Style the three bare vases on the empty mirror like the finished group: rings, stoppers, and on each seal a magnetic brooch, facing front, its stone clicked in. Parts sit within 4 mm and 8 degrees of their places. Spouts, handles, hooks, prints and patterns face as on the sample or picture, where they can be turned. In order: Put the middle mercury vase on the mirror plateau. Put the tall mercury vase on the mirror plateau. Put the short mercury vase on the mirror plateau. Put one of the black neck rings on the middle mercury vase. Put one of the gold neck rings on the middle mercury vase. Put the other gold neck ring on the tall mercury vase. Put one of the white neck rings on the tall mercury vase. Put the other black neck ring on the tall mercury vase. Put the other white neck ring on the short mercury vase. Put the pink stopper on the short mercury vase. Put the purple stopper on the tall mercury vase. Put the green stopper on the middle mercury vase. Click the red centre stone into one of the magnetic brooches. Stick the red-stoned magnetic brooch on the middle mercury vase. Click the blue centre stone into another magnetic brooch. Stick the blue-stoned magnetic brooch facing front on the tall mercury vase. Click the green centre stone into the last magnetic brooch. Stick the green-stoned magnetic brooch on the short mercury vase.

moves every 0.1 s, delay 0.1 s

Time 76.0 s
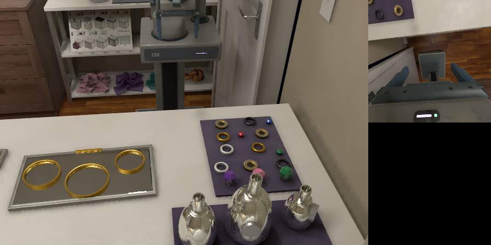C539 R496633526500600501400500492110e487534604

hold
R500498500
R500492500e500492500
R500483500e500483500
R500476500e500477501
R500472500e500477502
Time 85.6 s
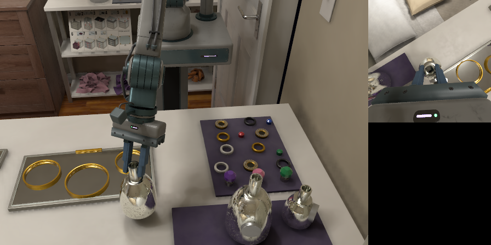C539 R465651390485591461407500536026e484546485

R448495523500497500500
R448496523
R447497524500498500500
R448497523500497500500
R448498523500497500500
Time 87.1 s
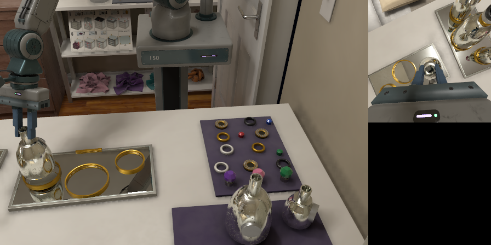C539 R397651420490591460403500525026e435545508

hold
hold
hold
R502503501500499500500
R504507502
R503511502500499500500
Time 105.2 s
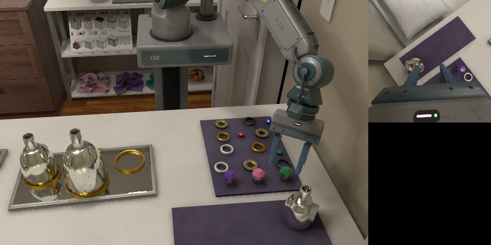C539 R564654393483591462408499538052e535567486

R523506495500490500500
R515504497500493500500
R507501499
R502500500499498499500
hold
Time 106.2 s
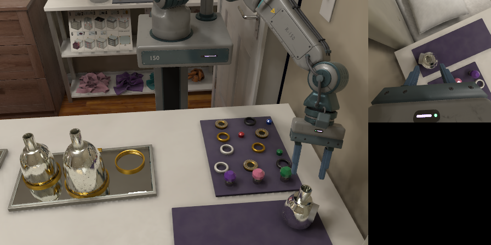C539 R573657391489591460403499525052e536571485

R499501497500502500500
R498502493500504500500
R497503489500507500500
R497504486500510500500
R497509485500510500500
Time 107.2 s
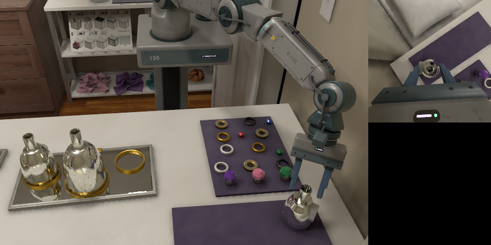C539 R572665384482591463409499542052e538592480

R500505500
hold
hold
R500500500500500500460
R500500500500500500460
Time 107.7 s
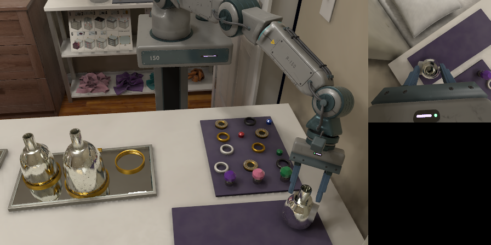C539 R572667384482591462409499541051e538594480

R500500500500500500462
hold
hold
hold
R500491501500499500500
R500482501500496500500
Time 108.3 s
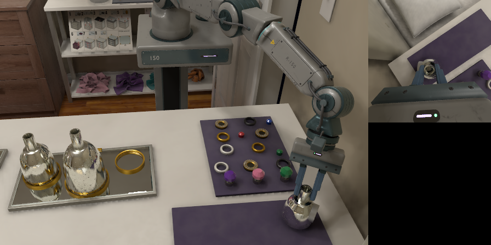C539 R572667384482591462409499541026e538593480

R499470503501491499500
R496463506502486499500
R492457511503482499500
R488456515505481499500e472444505
R484456518506482499500e467449506
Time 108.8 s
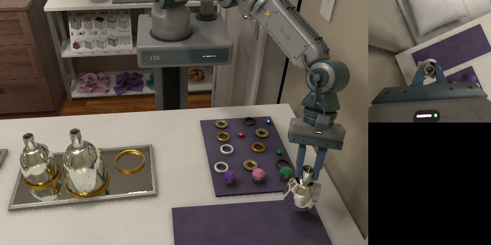C539 R569648388493593464401500517026e530568482

R481457520506482499500
R478457523506482500500
R475457524507482501500
R471459524507482501500
R468461524506482501500
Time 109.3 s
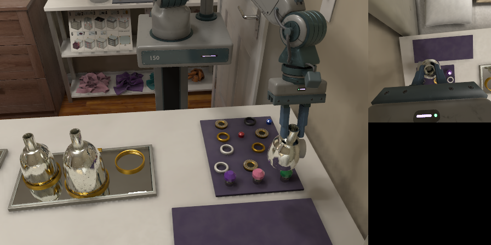C539 R558627399504597474401500484026e512546488

R464463525506483501500
R462466526505483501500
R459470525504482502500
R457472524504482502500
R455476524503482501500
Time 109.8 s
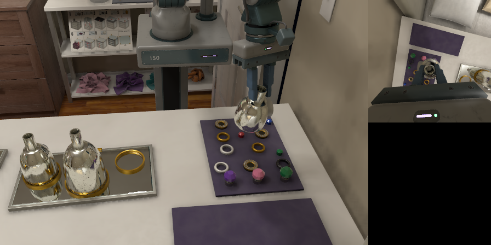C539 R538610412508598484411500454026e495531499

R453480523502482501500
R450485522501482501500
R449489520501482500500
R448495518500482499500e469489521
R448500517499481498500
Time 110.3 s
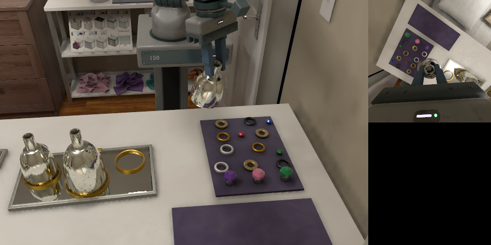C539 R513603423513598488431501428026e480522512

R449506516498481497500
R450511514498481497500
R452517512498482496500
R454522510498482495500
R457528508498482495500
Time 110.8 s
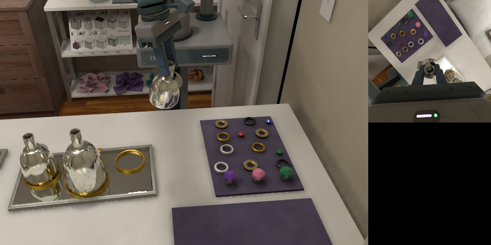C539 R490609429523597490455501411026e468521518

R460532507498482495500
R464535506498482494500
R467538505498482494500
R471542504499482494500
R475545503500481495500e461537483
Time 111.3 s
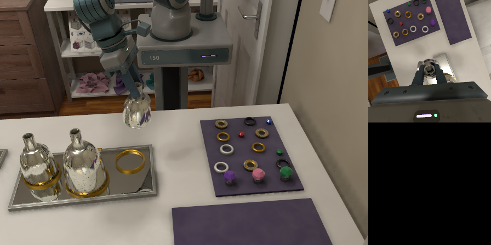C539 R469630433537593497490500401026e445533513

R480548503500481496500e466540481
R484548502500482496500e473540481
R489544502500484497500e482535481
R494538502500486498500
R497528502500490500500
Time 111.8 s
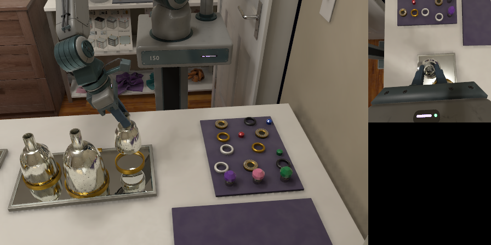C539 R462653434542590509521500402026e432552503

R499519501500493500500
R500509500
hold
hold
hold
hold
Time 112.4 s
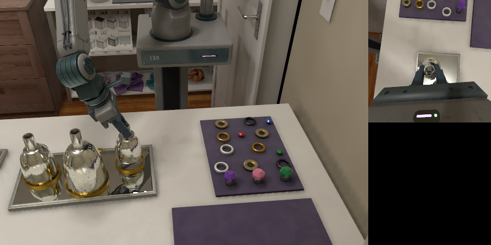C539 R462659434541590512527500404026e431556501

R500506500
R500512501
R500515501
R500512500
R500507500
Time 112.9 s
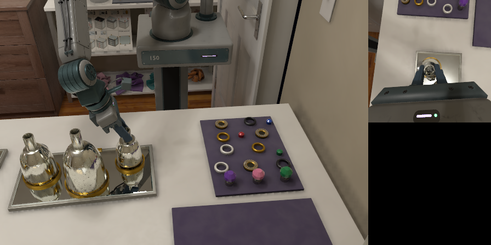C539 R462664435541590512527500404026e431559500

hold
hold
R500500501499500500526
hold
hold
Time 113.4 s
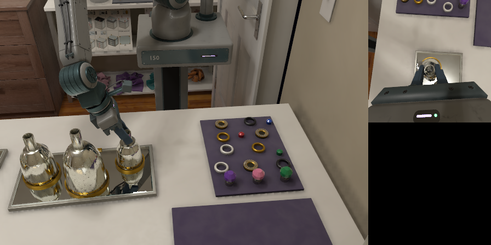C539 R462665435541591511527499404052e430560500

hold
R500500500
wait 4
R500500499
hold
hold
hold
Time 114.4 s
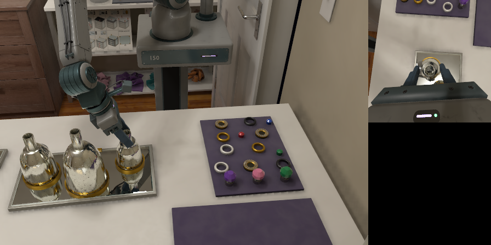C539 R462665434541591511527500404052e431560499

R500490500
R501481501
R508477503500505501500
R517480506500510502500
R530484510500515503500
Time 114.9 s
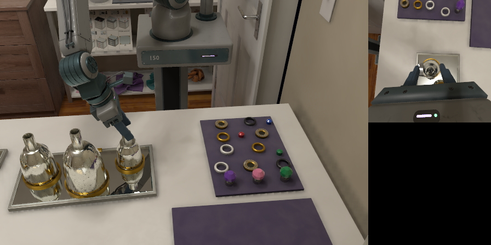C539 R465657435540591508520500402052e433553503

R540489515500517504500
R546493519500517504500
R548495520500517504500
R549497521500516504500
R549500522500515504500
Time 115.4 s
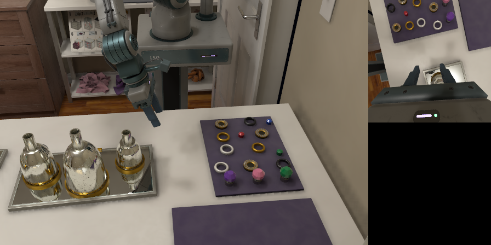C539 R488653445534594497490500401052e449536507

R548502522501514504500
R547504522501513504500
R547507523502512504500
R548509524502511505500
R547511523502511506500
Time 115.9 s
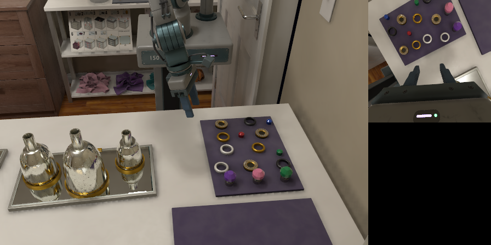C539 R512656456525596492467501406052e473527506

R546513523502510506500
R545515524503509505500
R544517525503509505500
R544519525503508506500
R543521525504507507500
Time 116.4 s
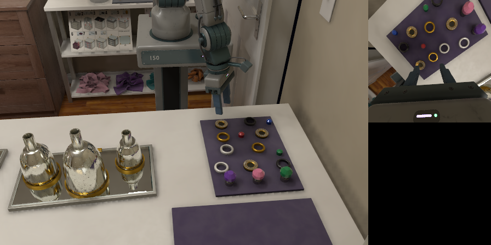C539 R535665469513599493451501413052e504527505

R542524524504506507500
R539525524504506506500
R534525522503504505500
R528523518503503505500
R519519512503502504500
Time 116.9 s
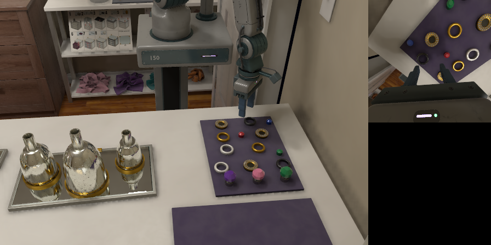C539 R554677480502600499444500417052e530537507

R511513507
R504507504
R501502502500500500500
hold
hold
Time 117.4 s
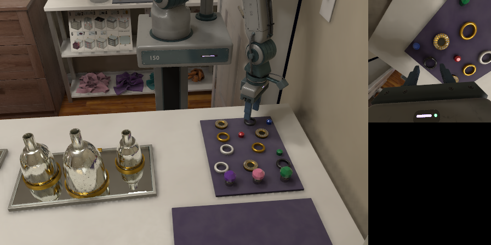C539 R557681482500600500443500418052e535540507

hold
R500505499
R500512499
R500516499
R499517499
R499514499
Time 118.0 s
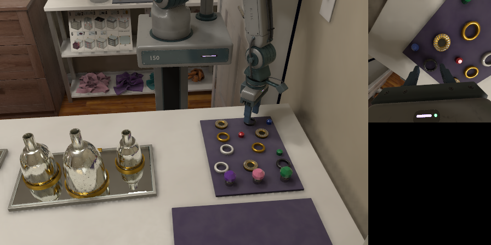C539 R557686482500600501443500418052e537544504

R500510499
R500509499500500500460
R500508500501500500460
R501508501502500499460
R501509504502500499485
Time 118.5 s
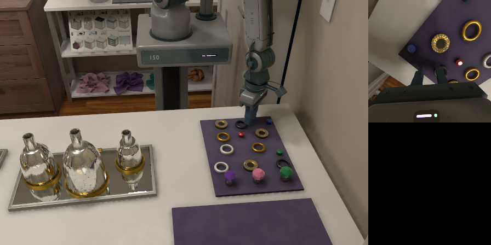C539 R556687480499600499443498418011e539545504

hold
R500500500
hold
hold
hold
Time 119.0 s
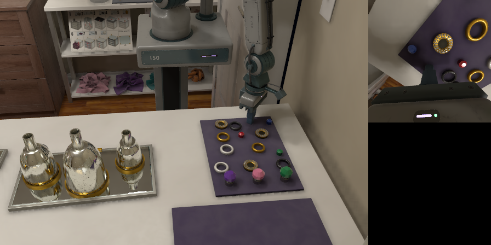C539 R557690482499600501443500418000e538547502

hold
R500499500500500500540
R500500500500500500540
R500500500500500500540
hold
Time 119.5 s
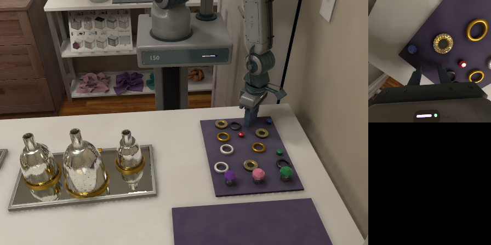C539 R557690482500600501443500418052e538547502

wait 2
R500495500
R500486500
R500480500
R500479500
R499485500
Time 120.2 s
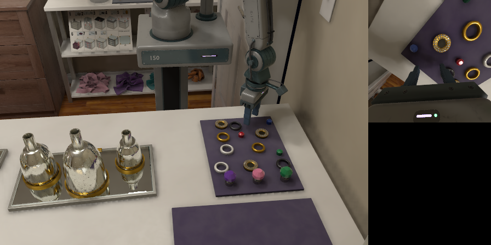C539 R557685481500600500443500418052e536543504

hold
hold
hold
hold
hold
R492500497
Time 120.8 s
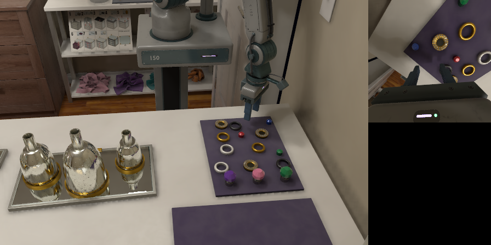C539 R557681481500600501443500418052e535540506

R484500493
R475500489
R472500487
R476500489
R483500493
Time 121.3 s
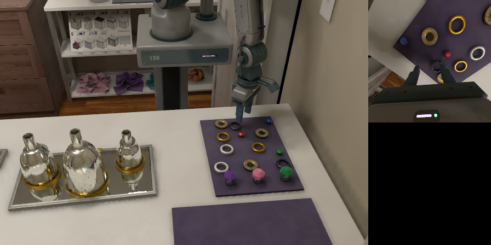C539 R547681477500600501443500418052e527539501

R492500497
R497500499
hold
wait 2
R500505499
R500511499
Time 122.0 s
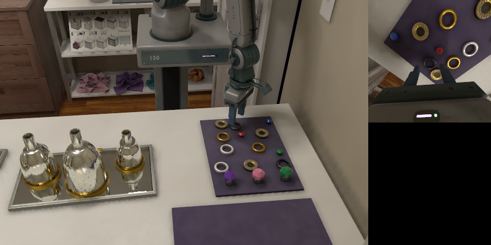C539 R544681476500600501443500418052e526540500

R500516500
R500517500
R500514500
R500510500
R500505500
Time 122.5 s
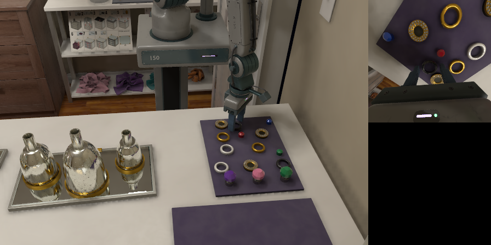C539 R544689476500600501443500418052e529545496

hold
hold
R500500500500500500460
R500500500500500500460
R500500500500500500460
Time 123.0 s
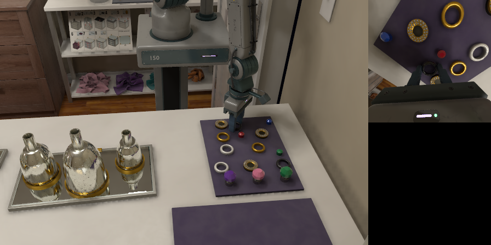C539 R544689476500600501443500418040e529546496

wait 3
R498491500500501500500
R495481498500502500500
R483473494500505500500
R469471489500507500500
R459472484500507500500
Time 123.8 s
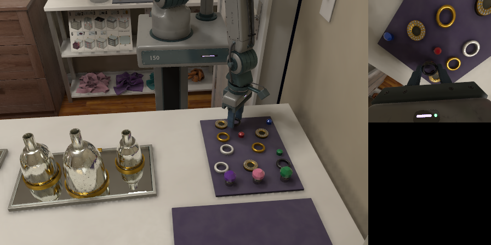C539 R539681474500600500439500421040e521538499

R455474483500506500500
R454477482500505500500
R453479482500505500500
R452481482500505500500
R452482481500505500500
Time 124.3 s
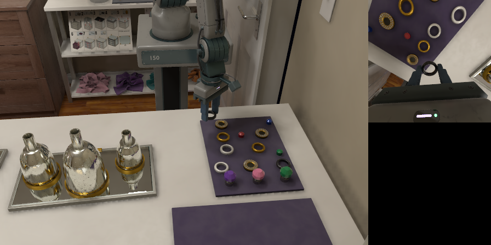C539 R516669465500600500431501428040e501530501

R451483481500504500500e473493505
R451484481500504501500e475495504
R452484481500504501500e474497503
R452485480500504500500e474498502
R451486480500505500500e475500501
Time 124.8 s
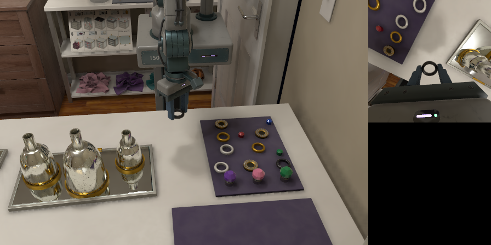C539 R491660455500600501426500433040e487527503

R451486480500505500500e476502500
R451487480500504500500
R450488480500504500500
R450488480500504501500
R450488480500504501500
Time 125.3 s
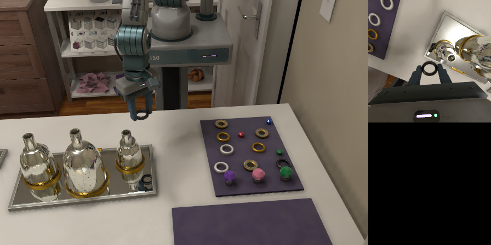C539 R465653445501600501420501439040e474529503

R451489480500505500500
R450490480500505500500
R450491480500504500500
R450491480499504501500
R450491480499505501500
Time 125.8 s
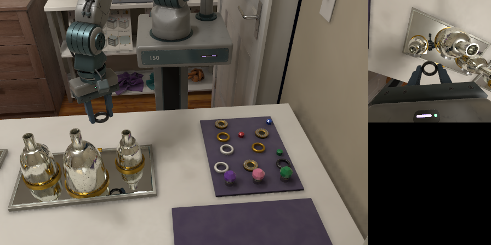C539 R439648434501600501416501446040e463536499

R451492480500505500500
R456495482500504500500
R463497484500504500500
R473498489
R482500493499502500500
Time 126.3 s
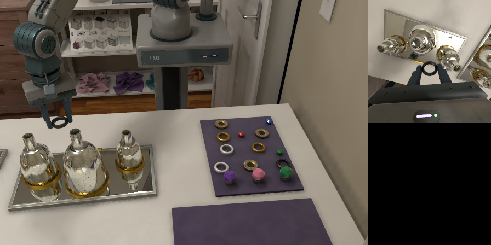C539 R417645425501600501412501453040e453546494

R490501497
R497500499
R500499500500500501500
hold
hold
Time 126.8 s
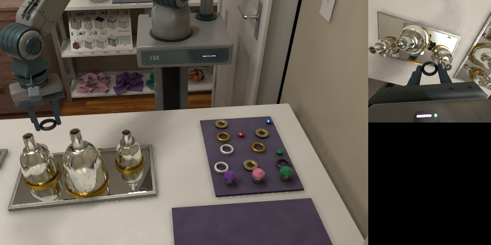C539 R413645424500600500411500454040e452547493

hold
R493500498
R485500496
R474501495
R468503495
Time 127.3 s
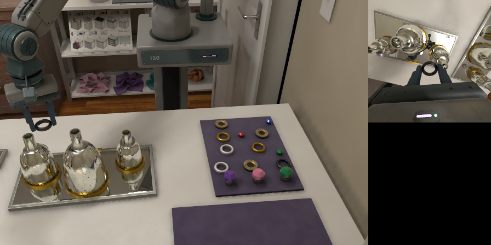C539 R407645423500600501411500454040e449551492

R472508495
R482515496
R492519498
R497521500
R500523501
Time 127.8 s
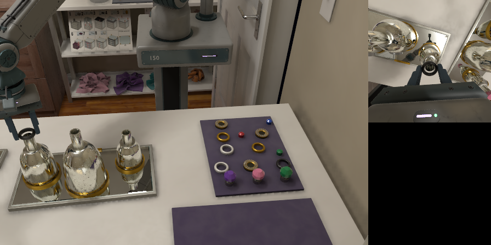C539 R399653421500600501411500454040e443560490

R500525500
R501522500
R501516500
R500507500
R500502500
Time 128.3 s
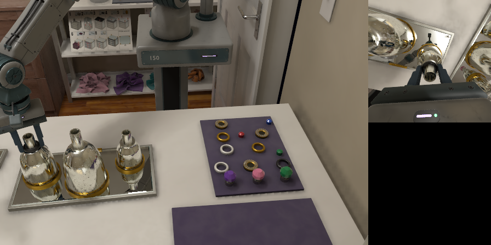C539 R399662421500600501411500454040e442564488

hold
hold
R500501501500500500513
hold
hold
hold
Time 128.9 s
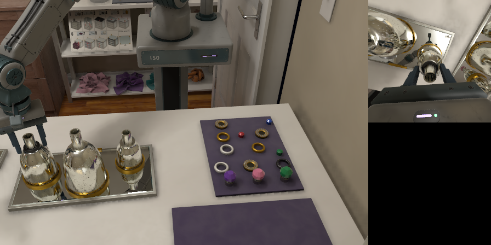C539 R399662422500600500411500454053e442564488

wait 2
R500489500
R501478500
R506465501500502500500
R514461504500503500500
R530469509500504500500
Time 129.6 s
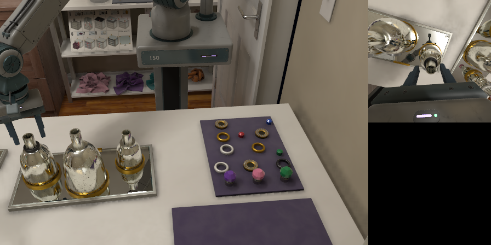C539 R401650422500600500410500456053e445556491

R545482514501504500500
R554493515501504500500
R555497514500503500500
R555500514500502499500
R555502514500502499500
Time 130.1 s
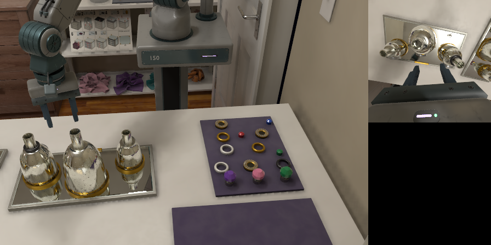C539 R424645428500600500408500461053e457542496

R556504513500502500500
R556505513500502500500
R555506512501502500500
R554507512
R555509511500501499500
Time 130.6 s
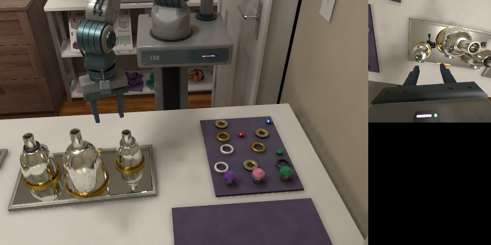C539 R456648436500600501407500464053e474532500

R555509511500502499500
R555510511500502500500
R555511510500502500500
R555513510
R554514510500502500500
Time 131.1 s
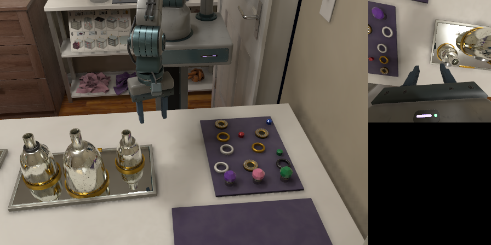C539 R484654441500600500405500467053e487529501

R554514509
R554514508500501499500
R553515508500502499500
R553517508
R554518507500502500500e536512495
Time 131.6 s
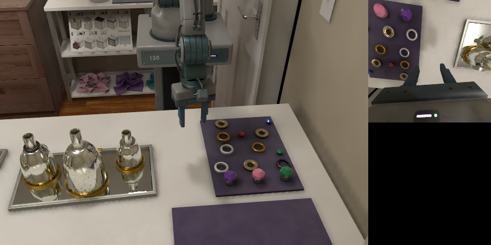C539 R512662445500600500404500470053e503533498

R554519506e537514496
R552519506500502500500
R552520506
R552521505500502499500
R551522505500502499500
